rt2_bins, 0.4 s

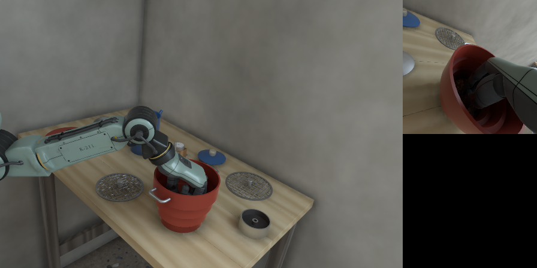R 417 -411 54, 0 0 -100, 64 -77 0, 3, tips 20 43 150, 31 67 151, 8 64 149, -14 52 67. Base. Camera -172 -747 589, 79 43 -43, 53 -84 14

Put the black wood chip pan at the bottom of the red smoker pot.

0 128 128 112 128 128 128 255 127 122 130 129 132 130 128 129 128 128 128 128 128 128 128
